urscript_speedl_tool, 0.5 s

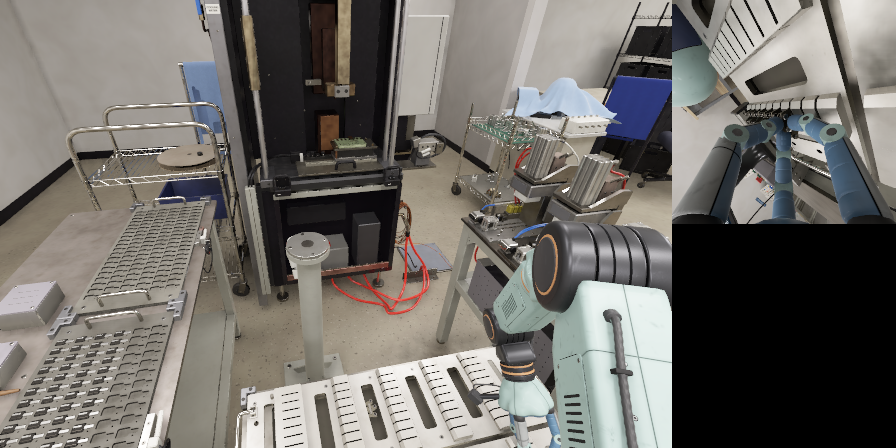R 385 711 275, 15 73 -66, 75 35 56, 7, tips 0 -10 147, 12 6 148, -10 5 147. Base. Camera 1550, 0 54 84, 100 0 0

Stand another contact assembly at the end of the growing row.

speedl(in_tool([0.000, 0.000, 0.000, 0.00, 0.00, 0.00]), a=5)
rq_move(224)
set_thumb([0.000, -0.017, 0.003])
set_index([0.022, 0.011, 0.006])
set_middle([-0.018, 0.008, 0.005])
set_base([0.000, 0.000, 0.000])
